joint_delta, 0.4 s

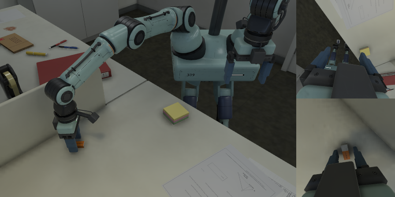R joints 30 56 -19 38 6 68 46, 415 -561 770, 0 0 -100, -100 -4 0, 49. L joints -36 28 0 84 -22 74 41, 363 -20 1003, 0 0 -100, 0 -100 0, 94. Torso joints 292. Camera 975 -306 1441, -76 0 -65, 0 100 0

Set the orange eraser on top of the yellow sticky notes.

R501503500500500497500500
